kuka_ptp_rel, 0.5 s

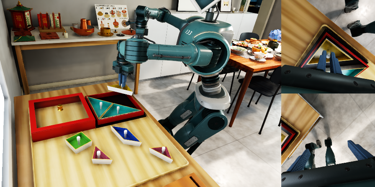R joints 100 51 -84 121 -78 98 -109, 373 -185 236, 0 0 -100, 0 -100 0, 110. L joints 96 28 -107 104 -88 75 -47, 426 81 100, 0 0 -100, -84 54 0, 12. Torso joints 363. Base. Camera 255 1090 617, 6 -87 -49, -99 -11 8

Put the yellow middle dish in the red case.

L: PTP_REL {A1 -1.24, A2 -0.56, A3 -0.69, A4 -0.88, A5 -0.86, A6 -0.62, A7 -0.21}
L: GRIP(0.1)
